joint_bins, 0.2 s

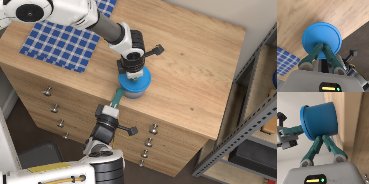R joints 13 103 25 85 -59 -73 70, 480 41 41, 71 71 1, 1 0 -100, 0. L joints -13 63 2 80 -4 32 3, 534 58 88, 9 -2 -100, -23 -97 0, 0. Torso joints 819. Camera 275 -356 1078, 23 33 -91, 90 -43 7

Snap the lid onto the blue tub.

129 128 127 130 128 127 127 0 131 129 129 120 128 135 125 2 128
